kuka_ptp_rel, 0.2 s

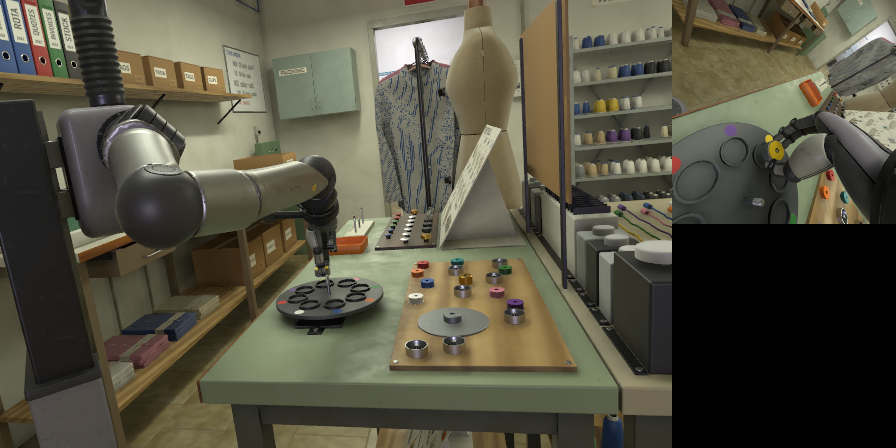R joints 131 110 37 135 -91 -57 -30, 331 -210 53, 0 0 -100, 55 84 0, 23, tips 12 21 104, 20 56 106, 5 56 105, -9 36 47. Torso joints 805. Base. Camera -76 -975 304, 49 85 -20, 85 -52 -11

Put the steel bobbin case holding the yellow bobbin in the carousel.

PTP_REL {A1 0.00, A2 -0.39, A3 -0.59, A4 -0.23, A5 -0.21, A6 0.63, A7 0.01}
GRIP(8.2)
